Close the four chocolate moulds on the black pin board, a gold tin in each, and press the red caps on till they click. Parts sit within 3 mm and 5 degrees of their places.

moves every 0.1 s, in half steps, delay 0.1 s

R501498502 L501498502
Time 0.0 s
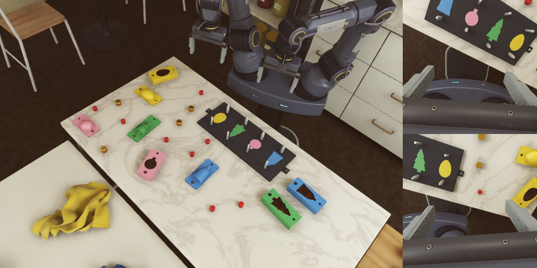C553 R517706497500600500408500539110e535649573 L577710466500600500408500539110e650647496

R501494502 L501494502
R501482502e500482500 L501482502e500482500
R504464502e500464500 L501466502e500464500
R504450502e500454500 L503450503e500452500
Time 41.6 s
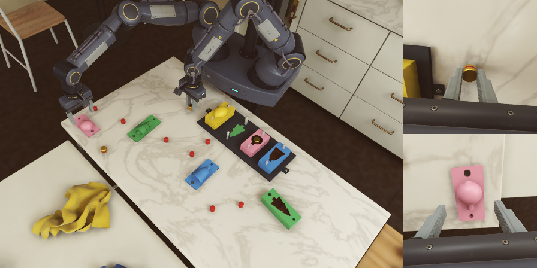C553 R397761466500600500431500427076e442685528 L504766491500600500429500570022e545640491

L536418476
L560430459
L583458441
L600482428
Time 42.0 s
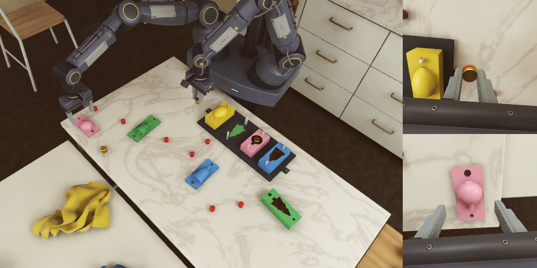C553 R397761466500600500431500427076e442685528 L515752483499600500429499570022e563631487

L608496423
L610498422
L610500422
L610500422
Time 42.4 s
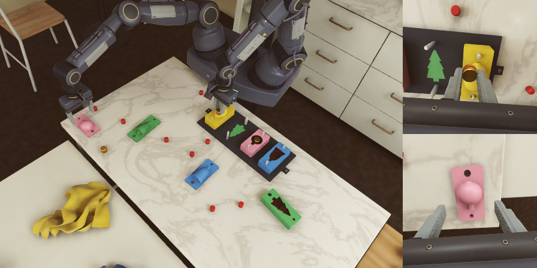C553 R397761466500600501431500427076e442685528 L537752467499600501429499570022e579628479

L610500422
L610498422
L610498420
L610498420
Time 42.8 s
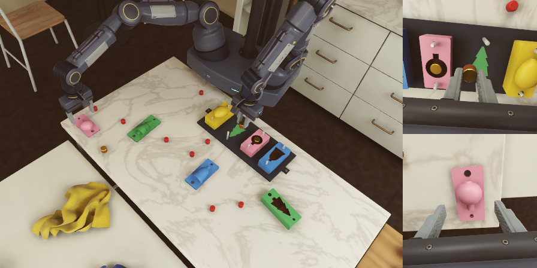C553 R397761466500600501431500427076e442685528 L559752451499600501429499570022e596628475

L605500424
L598500429
L584500438
L570498452
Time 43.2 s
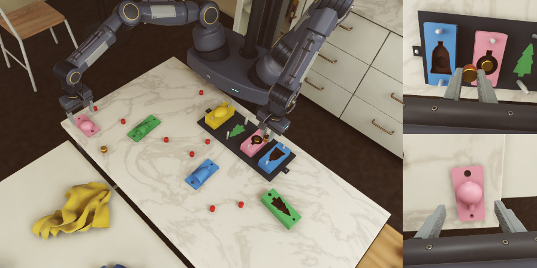C553 R397761466500600501431500427076e442685528 L579752436499600501429499570022e605629473

L549498465
L534500475
L519510487
L509520497
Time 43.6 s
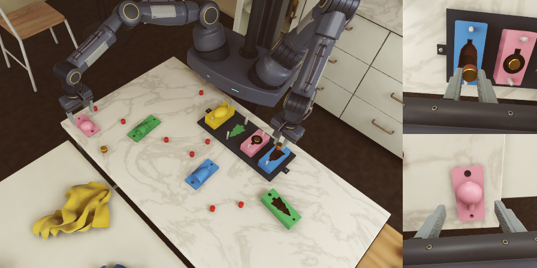C553 R397761466500600501431500427076e442685528 L587753431500600501429499570022e607630472

L503522501
L501518502
L501510502
hold
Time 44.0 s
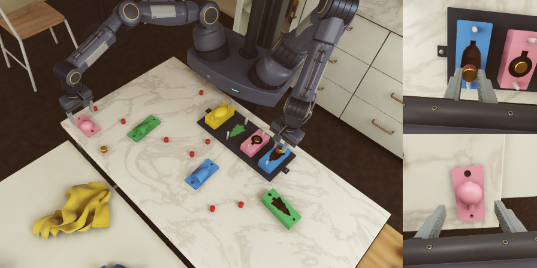C553 R397761466500600501431500427076e442685528 L587757430500600501429500570022e605632468

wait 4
L499498503
hold
hold
hold
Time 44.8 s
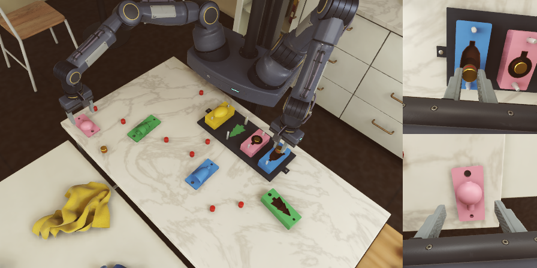C553 R397761466500600501431500427076e442685528 L587757431500600500429500570022e605631469

R501514502 L501510502
R501532504 L501520504498502501500
R501548504 L501528504
R501550502498500501500 L501528502
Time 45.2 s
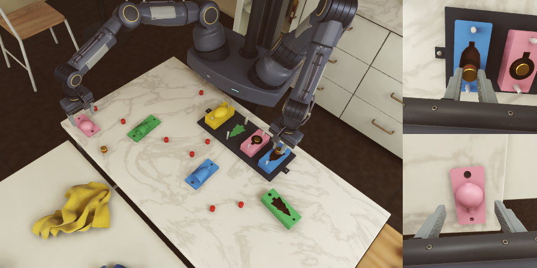C553 R397767466500600501431500427076e441688527 L587760431500600500430500571022e604633466

R501544502 L503526501
R503534501500500500460 L503520501
R503518501500500500460 L501512502
R503508501500498500460 L500506500500500500512
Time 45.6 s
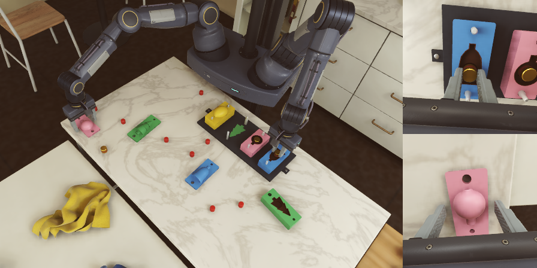C553 R397775466500600500431500427076e441692527 L587765431500600500430500571022e602635462

L501502502
R501498502500500500460
R501498502498500501490
R501498502498500501490
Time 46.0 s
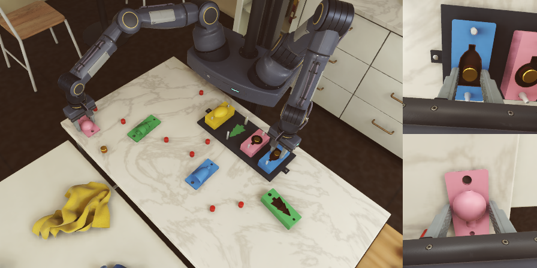C553 R397775466500600500432500427057e441692527 L587765431500600500430500571034e602635462

R503498501500500500490
R503498501
hold
hold
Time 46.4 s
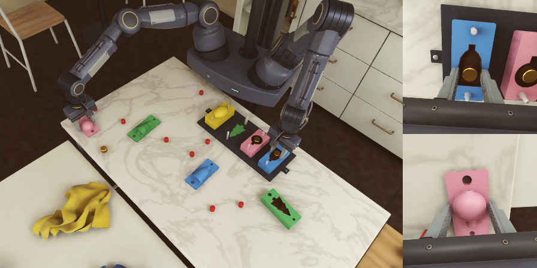C553 R397775466500600500432500427057e441692527 L587765431500600500430500571034e602635462

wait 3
R503486501 L501486502
R505470502 L502470499500498500540
R517442500500496500500e501466515 L502452495500494500540
R535422498500492500500 L501444485500488500540
R564418494500484500500 L499458462500470500540
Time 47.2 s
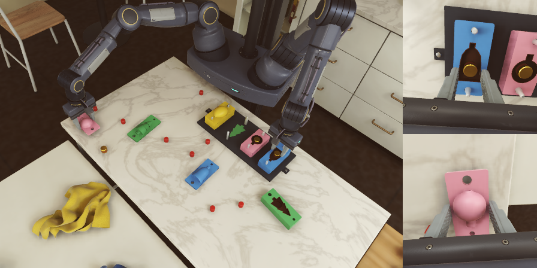C553 R399767465500600500433500426057e441685530 L587758430500600500428500569034e605632468

R592430490500476500500 L497480437500450500540
R615456489500470500500 L497494410500430500534
R627480486499468498500 L495498391500416500500
R635494486501466497500 L496500382500408500500
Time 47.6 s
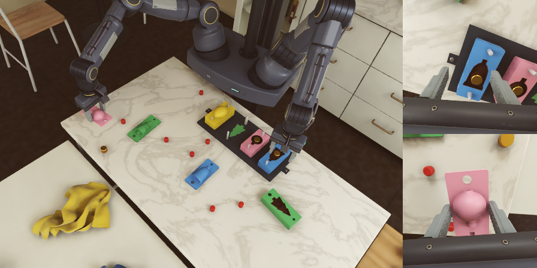C553 R418756463499600500447499415057e445670534 L586754415500600500407500536078e599635461

R633498486501466497500 L495500385500410500500
R638498487500466500500e521476486 L496500387497412499500
R634498488500466500500 L495498396497420499500
R632498489499466498500 L495500415498432501500
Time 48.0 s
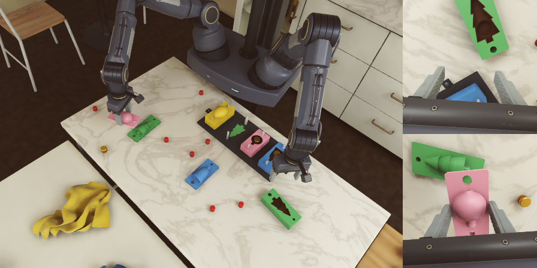C553 R446755460499600500469500405057e449664531 L585754391501600500404501473078e590646450

R631498487499466498500 L497502433498446501500
R633498486500466500500 L500514453498462501500
R633498486500466500500 L500524470498476501500
R629498488500466500500 L500526487500488500500
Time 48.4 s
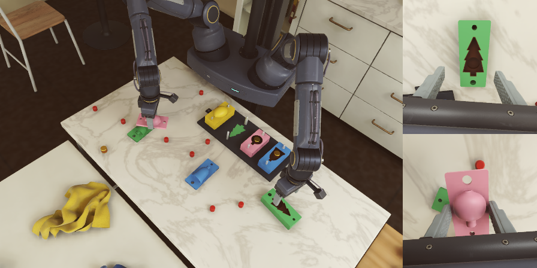C553 R473755457499600500493500400057e456661524 L585756378500600500419500441078e586654443

R632498489499466498500e539508448 L499518496
R636498488499466498500e544512444 L501510502
R633498486500466500500e551514441
R631498487500466500500
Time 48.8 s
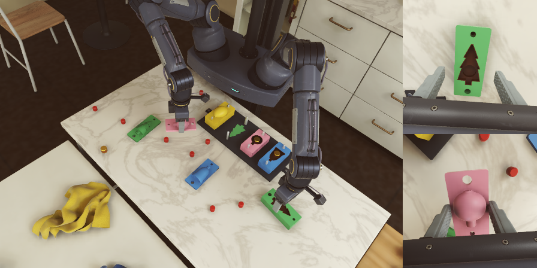C553 R501755454500600500518500402057e466662513 L585760377500600500421501438078e585656441

R629498488500466500500
R628498488499466498500
R633498486499466498500
R629498488499466498500
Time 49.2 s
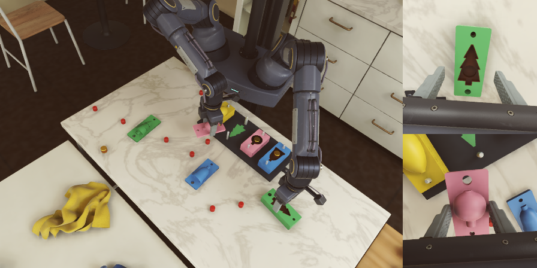C553 R528755451500600500541500409057e481665501 L585760377500600500421500439078e585656442

R629498488500466500500
R619498489500470500500
R607498491498472501500e575528467
R589498494497476499500
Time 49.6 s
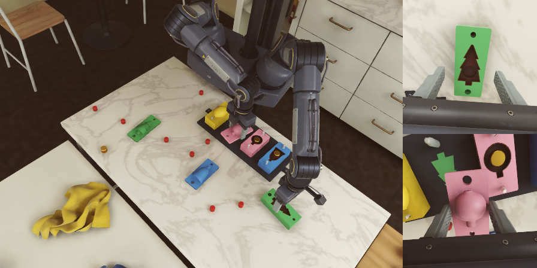C553 R554755447500600501561501421057e499670492 L585760377500600500421500439078e585656442

R568500495499482498500
R547500496499488498500
R530502500500492500500 L499498503
R513504502
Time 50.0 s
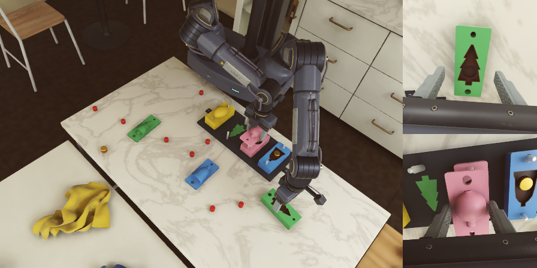C553 R567756446500600500570500429057e507673490 L585760377500600500421500439078e585656442

R505506502
R501504502
hold
hold
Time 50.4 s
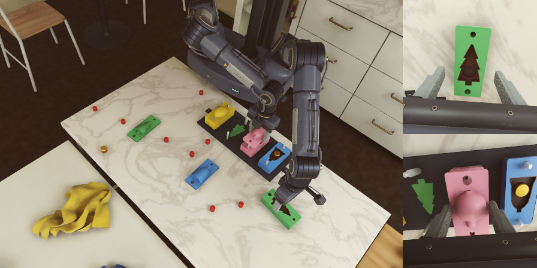C553 R569757446500600500571500429057e508673489 L585760377500600500421500439078e585656442

hold
hold
R497498503
R495498504 L499496504
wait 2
L499498503
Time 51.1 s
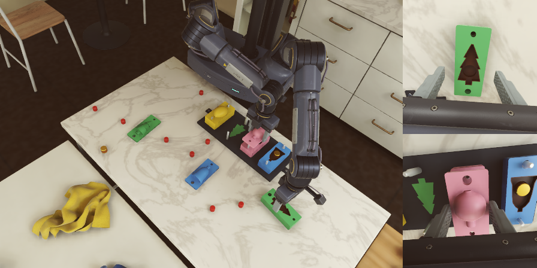C553 R568757446500600500571500429057e507673489 L585760377500600500421500439078e585656442

hold
R499504503 L499506503
R501512504 L499520503498500501500
R501518504498500501500 L499536503
R501520502 L499548503
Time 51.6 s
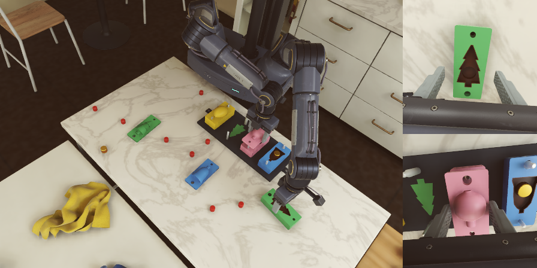C553 R568759446500600500571500429057e508674489 L584764377500600500421500439078e585658440

R501520502 L499546503
R499522503 L499536503
R499518503 L501522502500500500460
R499512503 L499510504500500500460
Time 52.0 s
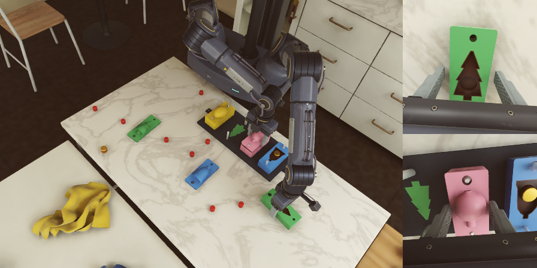C553 R568764446500600500571500429057e508676488 L584772377500600500421500439078e584663437

R501506502500500500513 L499502503500500500460
L499498503498500501460
R499500504 L499498503498500501460
L499498503500500500490
